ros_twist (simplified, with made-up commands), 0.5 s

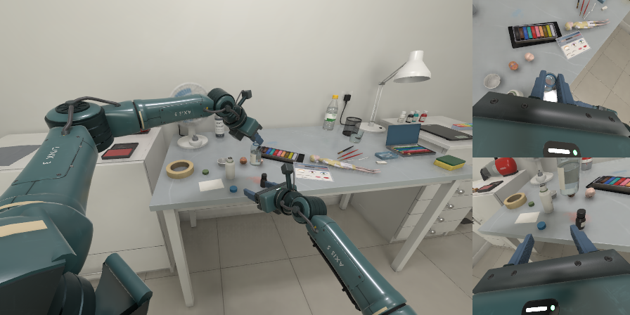R 550 298 62, 39 85 -35, 91 -41 0, 72. L 639 364 186, 69 -15 -71, -23 -97 -2, 21. Camera 102 54 457, 70 52 -48, 59 -80 0

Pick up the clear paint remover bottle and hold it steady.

right_twist: {linear: {x: -0.001, y: 0.001, z: 0.000}, angular: {x: 0.00, y: 0.00, z: 0.00}}
right_gripper: {position: 0.072}
left_twist: {linear: {x: -0.152, y: -0.092, z: -0.092}, angular: {x: 0.00, y: 0.00, z: -0.43}}
left_gripper: {position: 0.000}
